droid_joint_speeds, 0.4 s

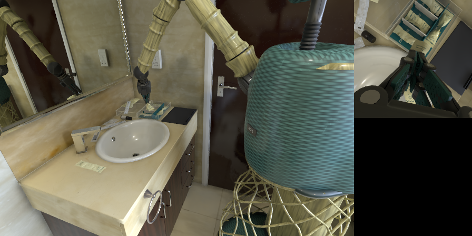R joints 147 17 -30 112 -49 -28 -72, 567 -674 181, -7 -45 -89, -99 15 1, 1. Torso joints 636. Base. Camera 573 552 634, -15 -88 -45, -98 19 -4

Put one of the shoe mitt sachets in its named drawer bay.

[-0.13, 0.25, -0.28, -0.17, 0.13, -0.01, 0.15, 1.00, 0.000, 0.000, 0.000, 0.000]
